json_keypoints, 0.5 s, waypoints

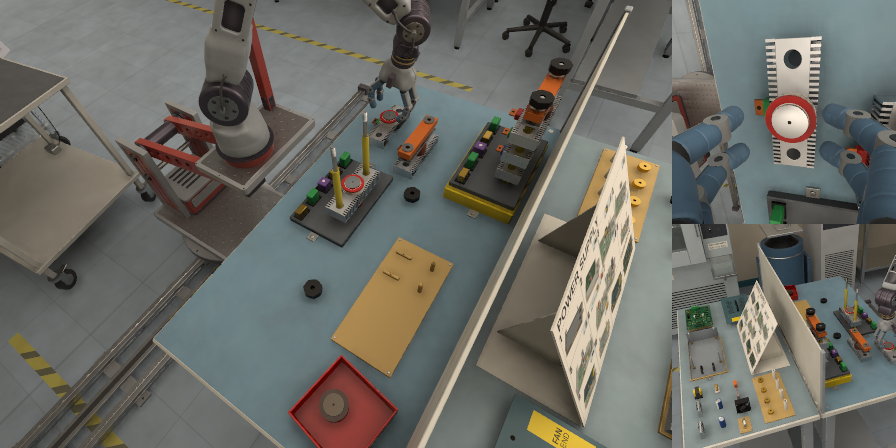R 651 263 83, -20 0 -98, 98 -1 -20, 66, tips 19 -41 146, 18 41 146, -18 40 146, -18 -40 146. Camera 1057 -511 766, -37 44 -82, 83 56 -8
{"arm": {"points": [674.7, 262.7, 200.5, 609.2, 263.1, 91.2, 693.2, 262.4, 74.5], "thumb": [18.7, -41.1, 146.2], "index": [18.4, 40.6, 146.4], "middle": [-18.4, 40.2, 145.9], "ring": [-18.4, -40.3, 146.1]}}

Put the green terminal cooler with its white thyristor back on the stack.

{"arm": {"points": [674.8, 262.6, 142.9, 612.2, 263.0, 33.0, 690.8, 262.4, 17.4], "thumb": [18.7, -38.1, 146.2], "index": [18.4, 36.6, 146.4], "middle": [-18.4, 35.2, 145.9], "ring": [-18.4, -35.3, 146.1]}}
